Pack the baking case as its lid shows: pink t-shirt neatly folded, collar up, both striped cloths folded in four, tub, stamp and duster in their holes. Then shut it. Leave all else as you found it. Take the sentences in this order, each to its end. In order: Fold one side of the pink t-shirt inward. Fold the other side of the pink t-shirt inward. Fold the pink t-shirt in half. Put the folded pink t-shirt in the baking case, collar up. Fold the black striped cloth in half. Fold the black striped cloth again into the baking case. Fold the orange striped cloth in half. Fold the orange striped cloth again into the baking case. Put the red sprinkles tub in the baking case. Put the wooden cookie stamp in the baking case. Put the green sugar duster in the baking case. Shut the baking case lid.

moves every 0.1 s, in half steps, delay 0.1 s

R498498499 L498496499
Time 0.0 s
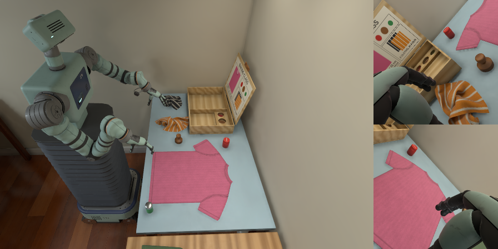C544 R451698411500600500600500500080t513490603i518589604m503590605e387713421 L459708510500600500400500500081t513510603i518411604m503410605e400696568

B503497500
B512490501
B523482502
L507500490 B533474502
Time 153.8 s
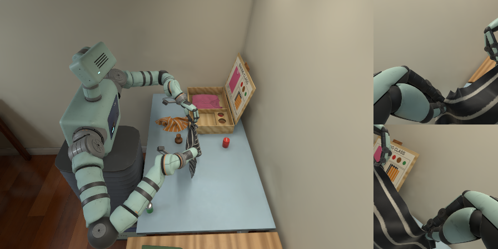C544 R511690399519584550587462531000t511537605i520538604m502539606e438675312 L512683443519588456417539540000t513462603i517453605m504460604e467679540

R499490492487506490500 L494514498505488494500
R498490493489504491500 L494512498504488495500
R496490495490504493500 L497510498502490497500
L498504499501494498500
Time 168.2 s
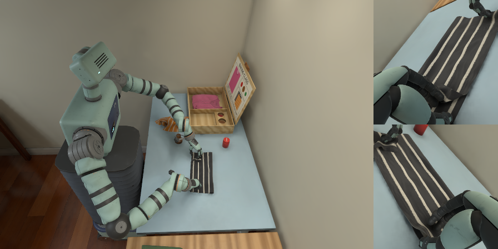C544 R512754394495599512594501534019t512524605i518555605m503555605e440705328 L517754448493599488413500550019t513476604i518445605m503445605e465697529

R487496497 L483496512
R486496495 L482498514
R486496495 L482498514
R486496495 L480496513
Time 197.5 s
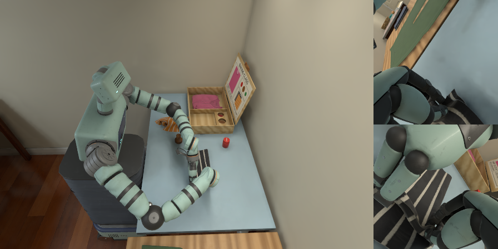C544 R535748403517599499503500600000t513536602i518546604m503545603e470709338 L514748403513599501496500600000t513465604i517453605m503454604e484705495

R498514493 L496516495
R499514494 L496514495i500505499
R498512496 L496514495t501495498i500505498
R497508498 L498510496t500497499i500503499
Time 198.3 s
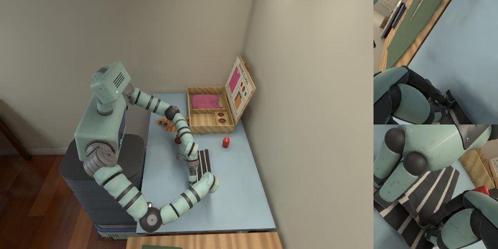C544 R535754400517599499503500600000t513536602i518546604m503546603e468712337 L514754400514599501496500600001t513467604i518453605m503453605e483708491

R498498499t500490502i500506501m500506501 L497498498t500504500i500497500m500497500
R497496498t500489502i500508501m500506501 L497496498t500506500i500495500m500495500
R497496498t500495501i500504501m500503501 L497496498t500501500i500499500m500498500
R498496496t500494500i500505500m500505500 L498496496t500505500i500494500m500494500
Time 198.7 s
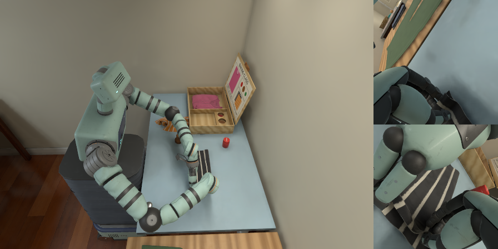C544 R535754399517599499503500600012t513527604i518552605m503552605e468712337 L514754399514599501496500600012t513473604i518448605m503448605e483708490

R498496496t500498500i500502500m500502500 L498496496t500502500i500498500m500498500
R499496494t500496500i500503500m500504500 L496496495t500504500i500496500m500496500
R499496492 L498496493t500503500
R497494490i500502500 L499496492i500498500
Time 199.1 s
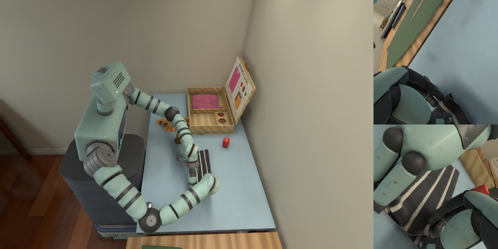C544 R535754398517599499503500600021t513523604i518556605m503556605e468712337 L514754398514599501496500600020t513477605i518444605m503444605e482708489

R497492490 L497496490m500499500
R498492493 L496494492
R498490496 L498492496i500499500m500499500
R497488498 L498488499
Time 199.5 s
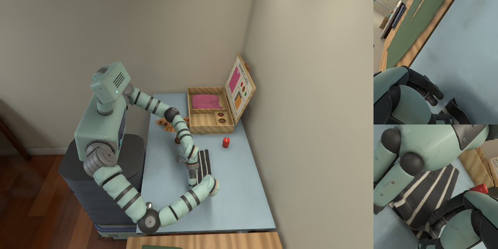C544 R535753396517599499503500600024t513521605i518558605m503558606e467711335 L514754395514599501496500600024t512479605i518443605m503442605e482708486

R498484499i500501500 L497484500t500501500
R498480499 L497478500
R497476500t500499500m500501500 L499474502
R499472502 L499470502
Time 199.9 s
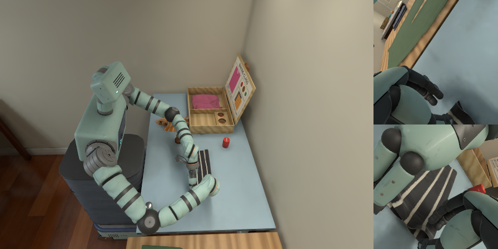C544 R535751395517599499503500600025t513521605i518558605m503558606e467710334 L514751395514599501496500600025t512480605i518442605m503442605e483706486

R499474502 L497470500
R497484500 L497480500
hold
R498496503
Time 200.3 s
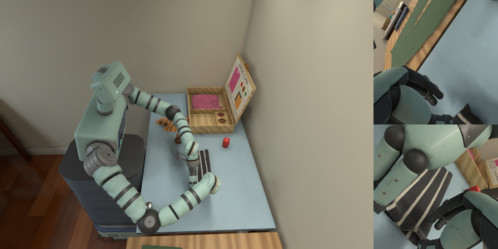C544 R535746395517599499503500600026t513520604i518559605m503559606e468707334 L514746395514599501496500600026t512480605i518442605m503442605e484703486

R498496503
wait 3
R499494502
hold
hold
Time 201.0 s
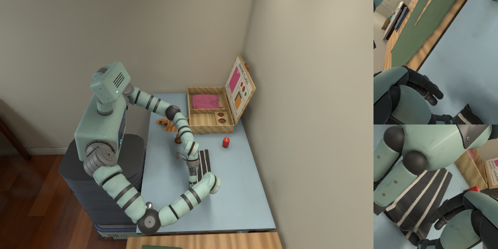C544 R535746395517599499503500600026t513520604i518559605m503559606e468707334 L514746395514599501496500600026t512480605i518442605m503442605e484703486

hold
R497494498 L498490519t500501500i500499500m500499500
R496490492t500499500i500501500m500501500 L498486536
R496488492 L499484544
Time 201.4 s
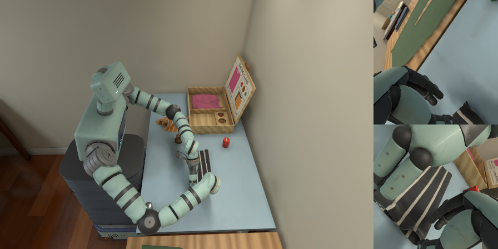C544 R535745394517599499503500600026t513520604i518559605m503559606e468707333 L514745397514599501496500600026t512480604i518441605m503441605e484703488

R496488492t500498500i500502500 L499482550t500502500i500498500m500498500
R495488494m500501500 L500482553
R494488495t500498500m500502500 L500484553i500498500
R492490497i500501500 L503488552
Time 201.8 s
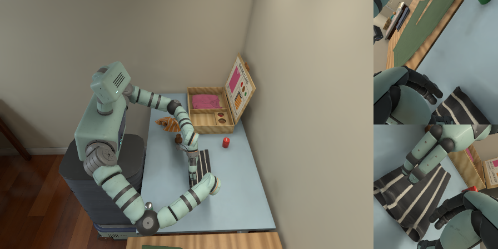C544 R534743392517599499503500600029t512518604i518561605m503560606e467706332 L514742408514599501496500600030t512482604i518439605m503439605e485703498

R488490499t500498500i500502500m500502500 L504490554t501502500i500498500m500498500
R479490504 L511492554500500500500
R466492509502498501500t500498500i500502500m500502500 L520496556500500497500t500502500i500498500m500498500
R448492518500498503500t500498500i500502500 L533498556t500502500m500498500
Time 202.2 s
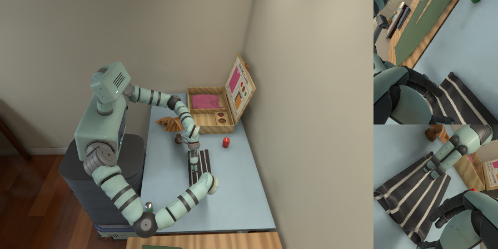C544 R531742392517599499503500600033t512517604i518562605m503562606e465705330 L516741420514599500496500600033t513483604i518438605m503438606e485703509

R437492527500500503500t500498500i500502500m500502500 L543498553500500497500t500503500i500498500m500498500
R438494531500500503500t501497500i500502500m500502500 L543496543i500498500m500498500
R447494533500500503500i500502500 L538496532502500497500i500498500
R465496536500500503500m500502500 L529498518t500502500i500498500m500498500
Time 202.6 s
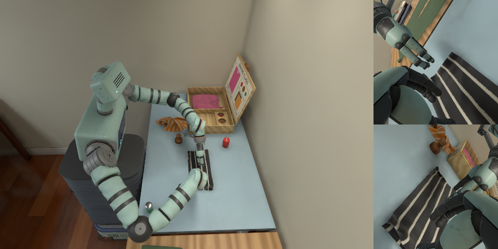C544 R518741398515599500503500600037t513514604i518565605m503565606e461705326 L526741430516599500496500600038t513486604i518435605m503435606e483702516

R480500540t500498500i500502500 L521500506t500502500i500498500
R488500546 L516502499498500499500t500502500m500498500
R490502553t500498500i500502500m500502499 L512502497t500502500i500498500
R493504555 L511504496
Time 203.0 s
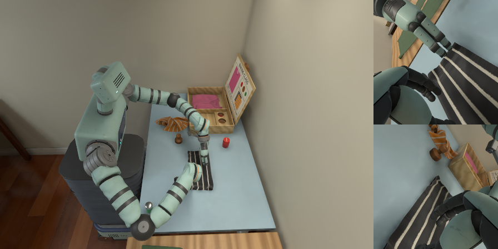C544 R514742407514599499503500600041t513512604i518566605m503566606e463706328 L531742431517599500496500600041t512488604i518434605m503433606e484702515

R493506555t500498500 L508504493t500502500m500499500
R493504555i500501500 L504506491
R494504554i500501500m500501500 L503506490i500499500m500499500
R498506549 L500504490
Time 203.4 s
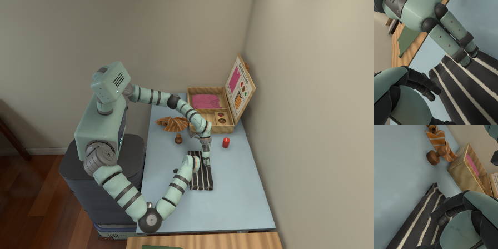C544 R513743419514599500503500600044t513511604i518568605m503568605e468709335 L533744429517599500496500600044t512489604i518432605m503432606e484703512

R498504542 L500502490
R496500525 L499500494
hold
hold
